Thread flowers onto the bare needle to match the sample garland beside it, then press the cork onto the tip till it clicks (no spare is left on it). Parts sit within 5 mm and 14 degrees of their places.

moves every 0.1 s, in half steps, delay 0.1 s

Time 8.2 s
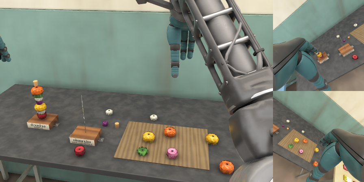C526 R523553397499600500521500598096t515488623i521606624m504606625r487607622e540563308 L396567434500600500479500402096t515512623i521394624m504394625r487393622e313560384

hold
B504500500
B514500500
B528500500
B542500500
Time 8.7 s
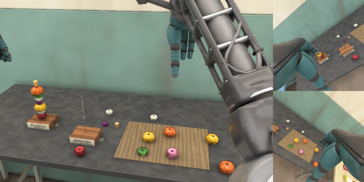C526 R524554401499600500521501598096t515488623i521606624m504606625r487607622e541563313 L397567438500600500479500402096t515512623i521394624m504394625r487393622e314560389

B554500500
B562500500
B567500500
B567500500
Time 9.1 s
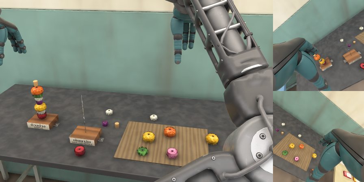C526 R529553425499600500521500598096t515488623i521606624m504606625r487607622e546563336 L402567461500600500479500402096t515512623i521394624m504394625r487393622e319560412

B564501500
B558501500
B548500500
B536499500
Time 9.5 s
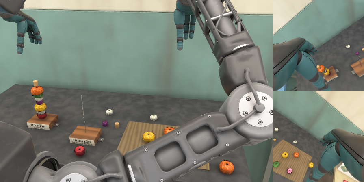C526 R533553449499600500521500598096t515488623i521606624m504606625r487607622e551563359 L407566485500600501479500402096t515512623i521394624m504394625r487393622e324560435

B521500500
hold
hold
hold
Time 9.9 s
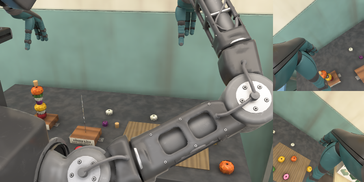C526 R534553453499600500521501598096t515488623i521606624m504606625r487607622e552563364 L408567490500600500479500402096t515512623i521394624m504394625r487393622e325560440

hold
hold
hold
hold
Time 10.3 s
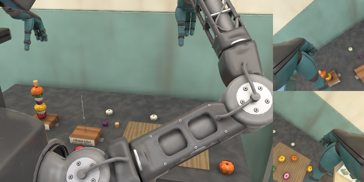C526 R535553453499600500521500598096t515488623i521606624m504606625r487607622e552563364 L408567490500600500479500402096t515512623i521394624m504394625r487393622e325560440

hold
hold
hold
Ri499500500m500496500
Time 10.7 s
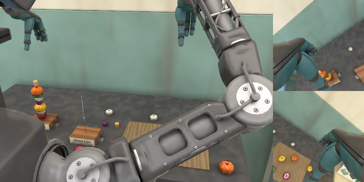C526 R535553453499600500521500598096t515488623i521606624m504606625r487607622e552563364 L408567490500600500479500402096t515512623i521394624m504394625r487393622e325560440

Ri497500500m500476497r500484501
Ri496500500m501449480r500456492
Ri495500500m502445456r502438465
Rm502465456r503451448
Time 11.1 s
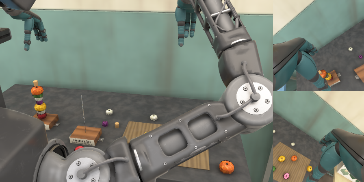C526 R535553453499600500521500598078t515488623i517605624m505557606r488562613e552563364 L408567490500600500479500402096t515512623i521394624m504394625r487393622e325560440

Rm501487472r503477457
Rr501496479
Rm500499495r500499493
Rr500501496
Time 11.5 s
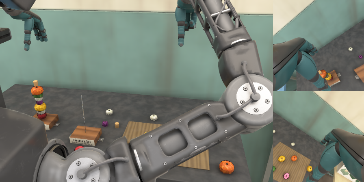C526 R535553453499600500521500598072t515488623i515605624m506544577r490539569e552563364 L408567490500600500479500402096t515512623i521394624m504394625r487393622e325560440

Rr500501497
R497504501t500510502i500484502r500501498
R491510501499500502500t500512502i500483502
R482522501500498504500t500512501i500485501
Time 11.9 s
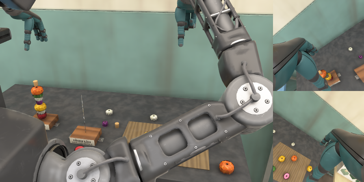C526 R534554453499600500521501598058t515495625i515593626m506544574r490540566e552563364 L408567490500600500479500402096t515512623i521394624m504394625r487393622e325560440

R469538502501498507500t500510500i500489500
R458552502501498507500t500509500i500489500
R449562502501496509500t500510500i500490500
R445566503502496512500t500510500i500496500
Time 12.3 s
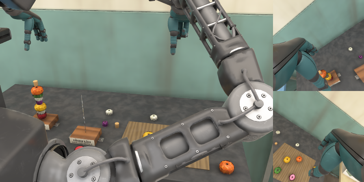C526 R526563454494600500519501598039t515507625i515579626m506544574r490540566e554568362 L408567490500600500479500402096t515512623i521394624m504394625r487393622e325560440

R444568504502496512500t500509500i500498500
R442566504502496512500t500503500i500493499
R444566504502496512500i500499500
R445566503502496512500t500504499i500495499e506518492
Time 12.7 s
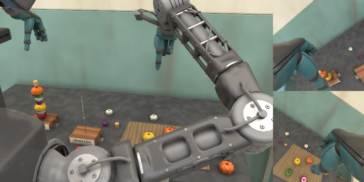C526 R514577455487599501517501599030t515514625i515574625m506544574r490540566e556573361 L408567490500600500479500402096t515512623i521394624m504394625r487393622e325560440

R445568503502496512500t500502499i500503500e505514489
R445568503502496512500
R444568504502496512500
R444568504502496512500
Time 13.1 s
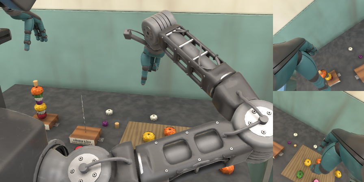C526 R503590455479598502514501599029t515516624i515577625m506544574r490540566e557576359 L408567490500600500479500402096t515512623i521394624m504394625r487393622e325560440

R444568504502496512500
R445568503502496512500
R445566503502496512500
R445568503502498512500
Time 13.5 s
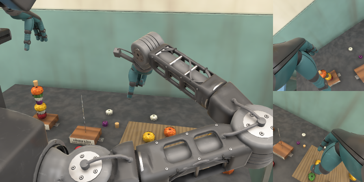C526 R492604456472596502511501599029t515516624i515577625m506544574r490540566e557580361 L408567490500600500479500402096t515512623i521394624m504394625r487393622e325560440

R442568504502498512500
R442568504502496512500e496510520
R444566504502496512500e495508522
R445566503502496512500
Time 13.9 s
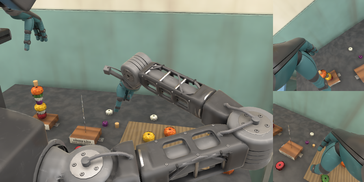C526 R480617457465594502509501600029t515516624i515577625m506544574r490540566e556582365 L408567490500600500479500402096t515512623i521394624m504394625r487393622e325560440

R445568503502496512500
R443570502500496511500
R444568504502496510500
R444568504502496510500
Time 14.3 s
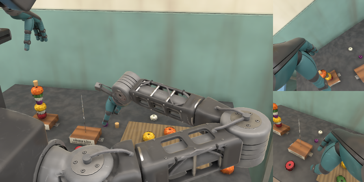C526 R468630458458591502506501600029t515516624i515577625m506544574r490540566e555586371 L408567490500600500479500402096t515512623i521394624m504394625r487393622e325560440

R445568503502496512500
R447568502502498512500
R451568503502498510500e485528535
R455568503501498507500e483530536
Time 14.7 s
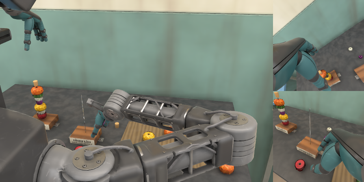C526 R457644458452588502504500600029t515516624i515577625m506544574r490540566e552592378 L408567490500600500479500402096t515512623i521394624m504394625r487393622e325560440

R462566501e484528532
R471558501
R482540501
R491524501
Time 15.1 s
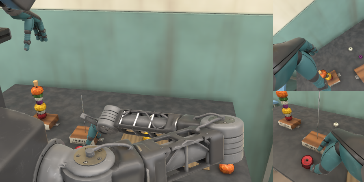C526 R451655459450587502504500600029t515516624i515577625m506544574r490540566e549597384 L408567490500600500479500402096t515512623i521394624m504394625r487393622e325560440

R498510499
hold
R500500500
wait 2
R492504499
R483510499
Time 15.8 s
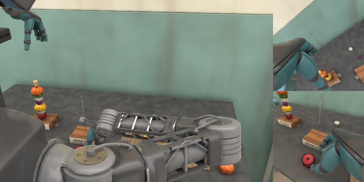C526 R451657459450587502504500600029t515516624i515577625m506544574r490540566e549598384 L408567490500600500479500402096t515512623i521394624m504394625r487393622e325560440

R470522498
R465532500
R472534499
R485528500
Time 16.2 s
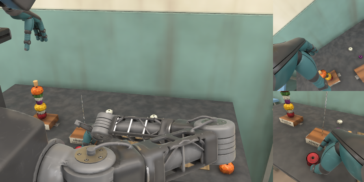C526 R445661459450587502504500600029t515516624i515577625m506544574r490540566e546603389 L408567490500600500479500402096t515512623i521394624m504394625r487393622e325560440

R496516500
hold
hold
R500504500t500504500i500496500
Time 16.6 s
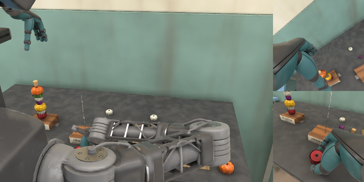C526 R444664459450587502504500600029t515516624i515577625m506544574r490540566e545604390 L408567490500600500479500402096t515512623i521394624m504394625r487393622e325560440

R500506500t500512500i500489500
Ri500489500
Rt500510500i500489500
Rt500499500i500498500
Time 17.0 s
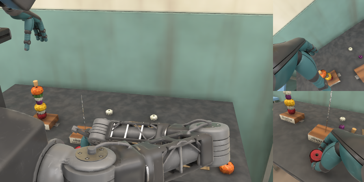C526 R444665459450587502504500600018t515524625i515570626m506544574r490540566e545605390 L408567490500600500479500402096t515512623i521394624m504394625r487393622e325560440

R500498500t500504499i501494498m500500498r500500498
R500492500t500505499i501494498m500500497r500500497
R502480501t501510498i501492498m500500497r500500497
R505458504m500500497r500500497e507470499
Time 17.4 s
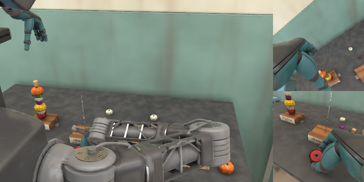C526 R444663459450587502504500600018t515523624i516568625m506544572r490540563e545604389 L408567490500600500479500402096t515512623i521394624m504394625r487393622e325560440

R512442507m500500497r500500497
R524432515t500508499m500500497r500500497
R537434520m500500497r500500497
R547434527
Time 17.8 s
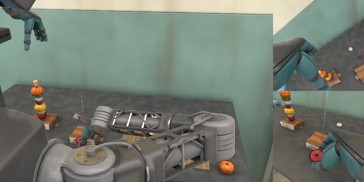C526 R448651461450587502504500600018t515524625i515569625m506544568r490540560e548596387 L408567490500600500479500402096t515512623i521394624m504394625r487393622e325560440

R555438530t501508498m500500497r500501498
R558438533
R558438533e513464475 Le502500501
R558440533r500501499
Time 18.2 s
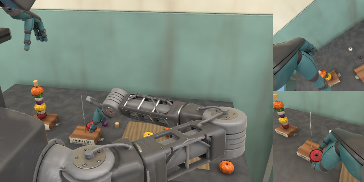C526 R459639467450587502504500600018t515524624i515569625m506544565r490541558e551589382 L408567490500600500479500402096t515512623i521394624m504394625r487393622e325560440

R560440534
R558440533
R558438531
R558438531
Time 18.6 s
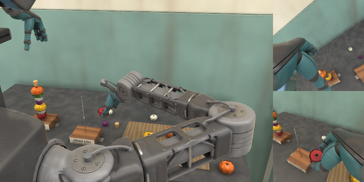C526 R471626474450587502504500600018t515524624i515569625m506544565r490542557e552585378 L408567490500600500479500402096t515512623i521394624m504394625r487393622e325560440

R558440533
R553442533
R544446529
R513454525e492482514
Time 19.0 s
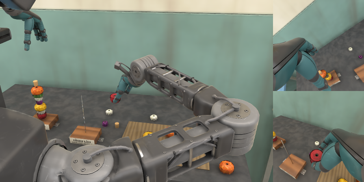C526 R481615480450587502503500600018t515524624i515569625m506544565r490542557e552583377 L408567490500600500479500402096t515512623i521394624m504394625r487393622e325560440

R484468522e488482523
R469482513e488486523
R474496506e491492516
R483502499
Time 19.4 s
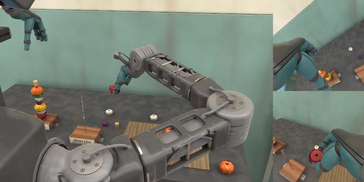C526 R478610483450587502503500600018t515524624i515569625m506544565r490542557e550580382 L408567490500600500479500402096t515512623i521394624m504394625r487393622e325560440

hold
hold
hold
R488500502
R473500502
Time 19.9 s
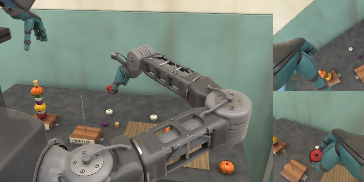C526 R477610483450587502503500600018t515524624i515569625m506544565r490542557e550580382 L408567490500600500479500402096t515512623i521394624m504394625r487393622e325560440

R447500502
R431500503
R420500503
R423500502e470480540
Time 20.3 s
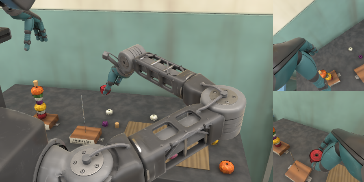C526 R466611483450587502503500600018t515524624i515569625m506544565r490542557e546579389 L408567490500600500479500402096t515512623i521394624m504394625r487393622e325560440

R437500500e476486531
R459500500e482490523
R480500500
hold
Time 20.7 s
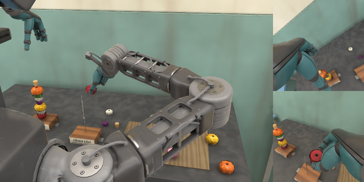C526 R455611484450587502503500600018t515524624i515569625m506544565r490542557e542576394 L408567490500600500479500402096t515512623i521394624m504394625r487393622e325560440

R500500500
R500500500
hold
R495500502
R485500505
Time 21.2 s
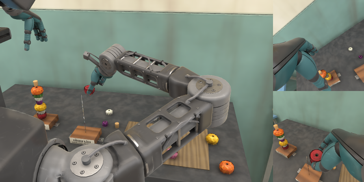C526 R454610484450587502503500600018t515524624i515569625m506544565r490542557e542576394 L408567490500600500479500402096t515512623i521394624m504394625r487393622e325560440

R472500505
R462502508
R462504508
R471506507
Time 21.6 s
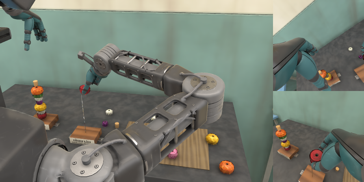C526 R448611485450587501503500600018t515524624i515569625m506544565r490542557e538576398 L408567490500600500479500402096t515512623i521394624m504394625r487393622e325560440

R483508504
R493512501
R498516499
R500520500
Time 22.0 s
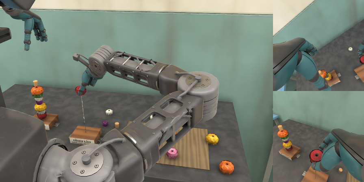C526 R445613486450587502503500600018t515524624i515569625m506544565r490542557e537576400 L408567490500600500479500402096t515512623i521394624m504394625r487393622e325560440

R500526500
R500536500e503508499
R500550500e502514501
R502568501e500526504
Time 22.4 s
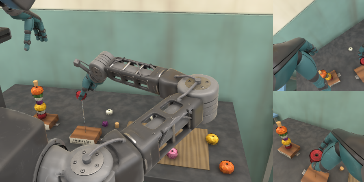C526 R445620486450587502503500600018t515524624i515569625m506544565r490542557e537579400 L408567490500600500479500402096t515512623i521394624m504394625r487393622e325560440

R500588500e503534503
R500606500
R500614500
R500614500
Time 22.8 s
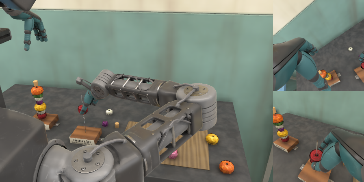C526 R445640486450587501504500600018t515524624i515569625m506544565r490542557e537587401 L408567490500600500479500402096t515512623i521394624m504394625r487393622e325560440

R498596499e495540507
R500570500e493528506 Le500500500
R500542500
R500526500
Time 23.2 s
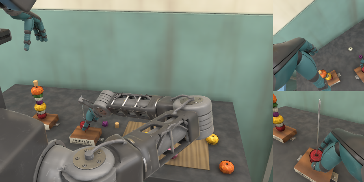C526 R445655486450587502504500600018t515524624i515569625m506544565r490542557e536594402 L408566490500600500479500402096t515512623i521394624m504394625r487393622e325560440

R500516500
R500512500
R502508501
hold
